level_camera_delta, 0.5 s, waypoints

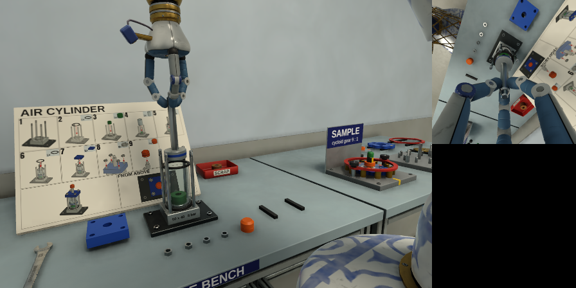R -94 7 514, -1 100 1, -42 -1 91, 9, tips 0 -12 146, 11 7 147, -11 7 146. Base. Camera 1126, -1 20 98, 100 4 0

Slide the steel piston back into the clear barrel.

R500522502500500500502t500520488i474484481m525486481 B500500500
